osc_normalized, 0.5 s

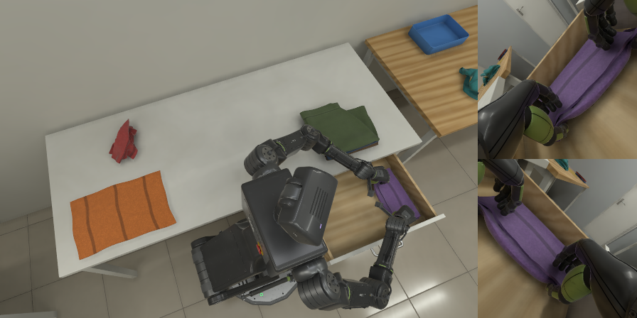R 624 -92 706, 17 3 -98, 96 24 17, 31, tips 15 24 124, 21 70 125, 4 70 125, -12 70 121, -27 73 109. L 626 85 704, 17 4 -98, -94 29 -15, 31, tips 15 -24 124, 21 -70 125, 4 -70 125, -12 -71 122, -28 -72 109. Base. Camera -164 -165 2066, 13 41 -90, 94 -35 -2

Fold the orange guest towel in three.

[-0.164, 0.004, 0.068, 0.020, 0.107, 0.014, 0.35, 0.000, 0.000, 0.000, 0.000, 0.000, 0.000, 0.000, 0.000, 0.000, 0.000, 0.000, 0.000, 0.000, 0.000, 0.000, -0.171, -0.001, 0.057, 0.005, 0.106, 0.015, 0.35, 0.000, 0.000, 0.000, 0.000, 0.000, 0.000, 0.000, 0.000, 0.000, 0.000, 0.000, 0.000, 0.000, 0.000, 0.000, 0.000, 0.000, 0.000]
